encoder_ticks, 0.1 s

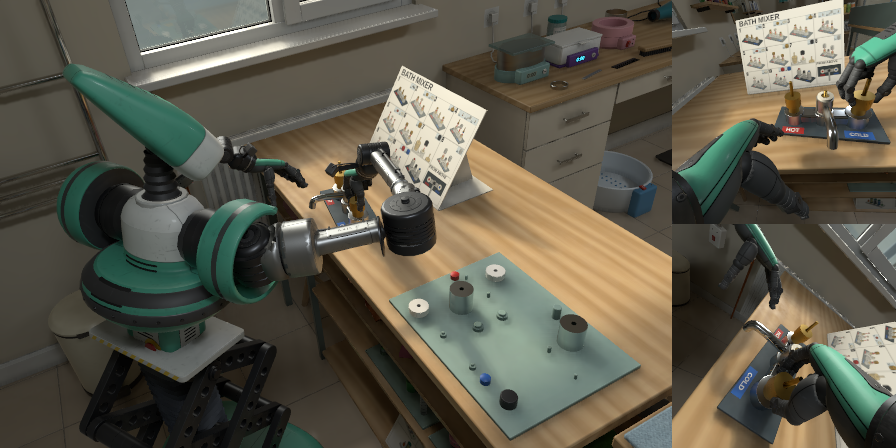R joints 115 60 -104 106 100 -48 -9, 547 -159 86, -1 0 -100, 63 78 0, 32, tips 15 24 124, 25 70 125, 6 72 125, -10 40 58, -21 39 53. L joints 45 36 -31 117 50 -73 42, 529 54 73, -6 -46 -89, -97 23 -5, 96, tips 15 12 123, 21 -106 124, 4 -106 125, -13 -107 122, -28 -104 102. Torso joints 169. Base. Camera -527 -834 927, 67 47 -58, 51 -85 -10
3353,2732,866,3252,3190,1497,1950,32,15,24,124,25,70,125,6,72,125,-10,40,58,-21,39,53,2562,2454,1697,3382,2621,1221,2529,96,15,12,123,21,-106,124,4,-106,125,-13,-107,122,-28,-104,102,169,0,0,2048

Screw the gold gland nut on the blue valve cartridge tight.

3395,2738,826,3336,2959,1487,2363,18,18,49,117,23,59,122,5,60,121,-10,41,58,-21,40,52,2563,2454,1697,3383,2621,1220,2530,96,15,12,123,21,-106,124,4,-106,125,-13,-107,122,-28,-104,102,169,0,0,2048
